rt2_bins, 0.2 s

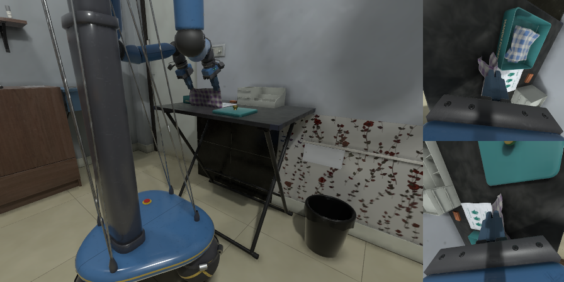R 467 -28 858, 46 0 -89, -89 0 -46, 2. L 468 170 858, 46 0 -89, 89 0 46, 2. Base. Camera -422 -715 922, 74 60 -31, 63 -78 0

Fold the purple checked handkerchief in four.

0 104 128 104 127 111 127 241 104 128 104 128 111 128 255 128 128 128
